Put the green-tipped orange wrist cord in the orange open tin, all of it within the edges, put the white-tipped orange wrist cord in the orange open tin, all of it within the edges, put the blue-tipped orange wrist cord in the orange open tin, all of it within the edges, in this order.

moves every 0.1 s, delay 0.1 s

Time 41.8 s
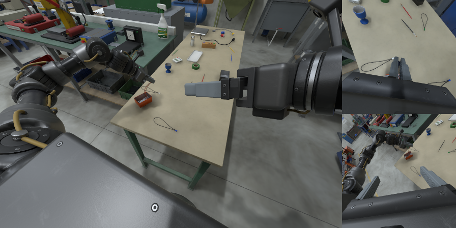C551 R517539299441552562580529552110e618503259 L472609395560573534550500413006e381567333

L484520487
L484520487
L485520487
L486521489
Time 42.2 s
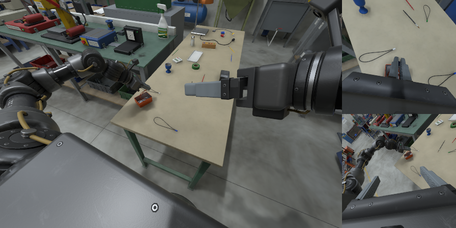C551 R517539299441552562580529552110e618503259 L465618389560573534550500413006e375567327

L489521491
L492520494
L495519496
L496517498
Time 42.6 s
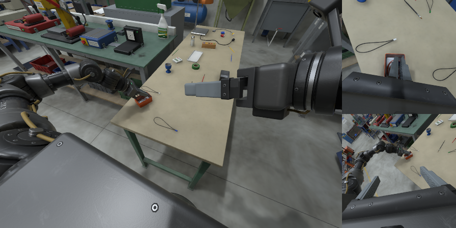C551 R517539299441552562580529552110e619503259 L461626386560573534550500413006e372567324

L497515499
L498512499
L499507499
hold
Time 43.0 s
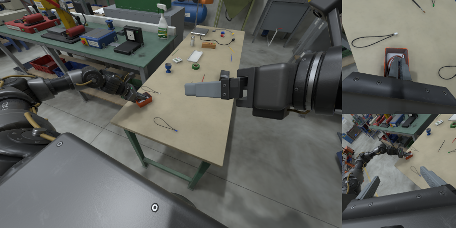C551 R517539299441552562580529552110e619503259 L460632386560573534550500413006e372569323

hold
hold
L500500500500500500510
L500500500500500500509
hold
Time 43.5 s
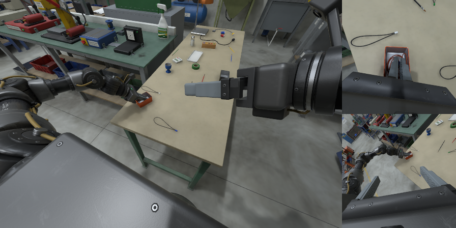C551 R517539299441552562580529552110e618503259 L460632386560572534550500413016e372569323

hold
L500499499
L498494498
L495487497
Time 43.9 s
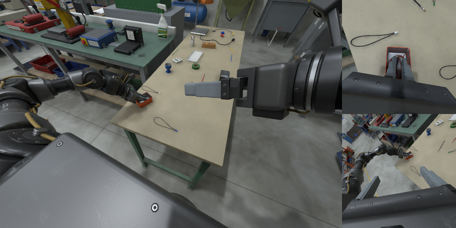C551 R517539299441552562580529552110e618503259 L460631385560573534550500413015e371568323

L491477495
L488468493500500500510
L482464490
L478465487500501500530
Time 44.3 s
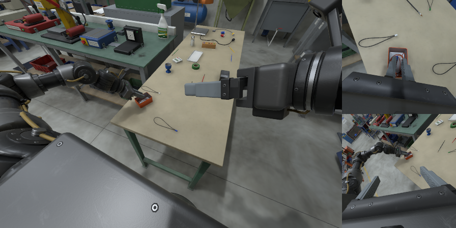C551 R517539299441552562580529552110e618503259 L455620383560572535550500413016e367560319

L473468484
L470470482500500499533
L469473482
L470475483499500500512
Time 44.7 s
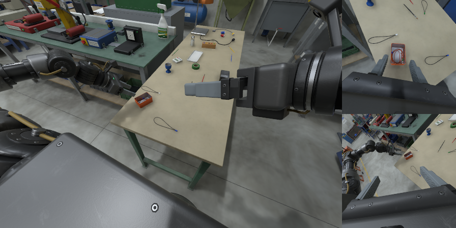C551 R517539299441552562580529552110e619503259 L443608376560572535550500413063e359544308

L477480487
L486488491
L493495496
hold
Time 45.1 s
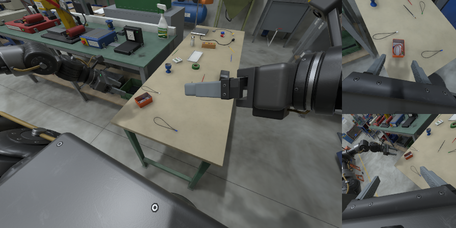C551 R517539299441552562580529552110e618503259 L436602372560573534550500413070e356536301

hold
hold
hold
hold
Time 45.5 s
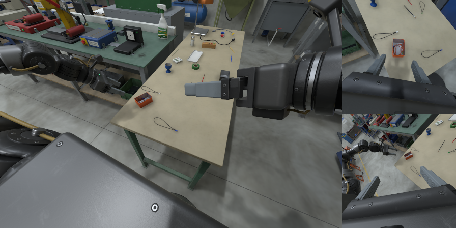C551 R517539299441552562580529552110e618503259 L436602372560573534550500413070e357536301

hold
hold
hold
hold
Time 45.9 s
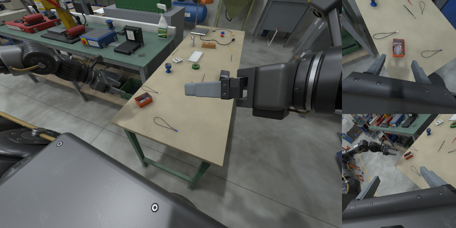C551 R517539299441552562580529552110e618503259 L436602372560573534550500413070e357536301

done
